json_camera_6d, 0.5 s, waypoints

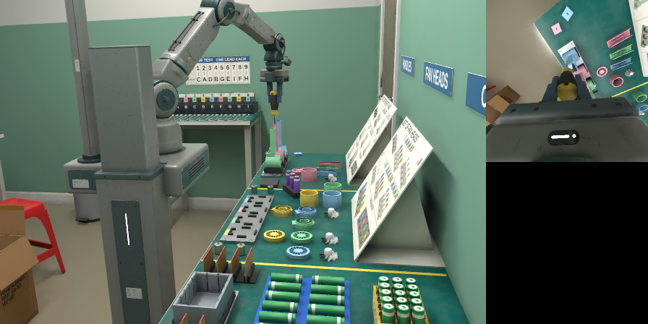R 129 -251 1887, 4 97 25, 79 12 -61, 31. Base. Camera 1285, -4 -97 -24
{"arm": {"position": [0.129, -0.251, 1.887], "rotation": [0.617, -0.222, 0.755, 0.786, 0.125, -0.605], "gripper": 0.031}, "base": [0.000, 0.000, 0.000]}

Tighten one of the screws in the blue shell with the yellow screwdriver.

{"arm": {"position": [0.126, -0.251, 1.888], "rotation": [-0.444, -0.210, 0.871, 0.895, -0.138, 0.423], "gripper": 0.000}, "base": [0.000, 0.000, 0.000]}
